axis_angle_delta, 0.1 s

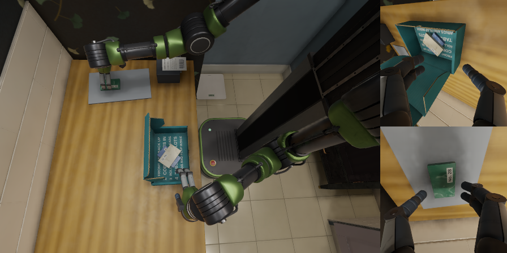R 736 -176 916, 20 6 -98, -8 100 5, 67, tips 0 -42 146, 12 42 147, -12 42 147. L 423 305 999, 27 -50 -82, 15 86 -48, 75, tips 0 47 145, 12 -45 146, -12 -45 146. Base. Camera 434 331 1675, -8 -33 -94, -100 5 7

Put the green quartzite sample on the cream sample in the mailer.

right position: 0.0 0.1 -3.1; rotation: 0.08 -1.00 -0.05 0.1; gripper: 5.9; thumb: 0.0 0.5 0.0; index: 0.0 -0.4 0.0; middle: 0.0 -0.4 0.0
left position: 0.0 0.0 0.0; gripper: 7.5; thumb: 0.0 0.0 0.0; index: 0.0 0.0 0.0; middle: 0.0 0.0 0.0
base: 0.0 0.0 0.0
